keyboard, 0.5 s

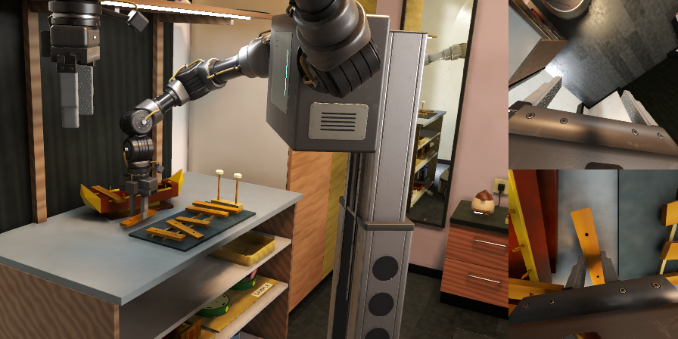R -330 557 1587, 0 100 0, 92 0 -40, 27. L -248 121 776, 0 100 0, 13 0 -99, 110. Base. Camera 588, 1 24 97, 100 -5 0

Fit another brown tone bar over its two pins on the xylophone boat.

R> a13 r72 w22 q13 x26
